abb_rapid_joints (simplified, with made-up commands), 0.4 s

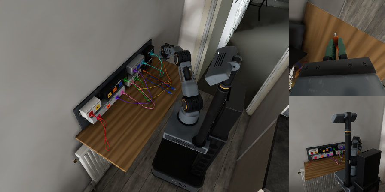R joints 52 47 74 -9 35 18, 442 -513 971, 19 -38 -90, -90 -45 0, 11. Torso joints 528. Base. Camera 34 859 2099, 26 -59 -76, -92 -40 0
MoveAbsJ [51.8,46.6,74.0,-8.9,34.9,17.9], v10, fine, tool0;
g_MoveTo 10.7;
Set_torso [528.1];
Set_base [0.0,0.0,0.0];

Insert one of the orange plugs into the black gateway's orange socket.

MoveAbsJ [53.2,34.2,78.2,-1.8,42.7,3.7], v300, fine, tool0;
g_MoveTo 0.5;
Set_base [-0.1,0.0,0.0];
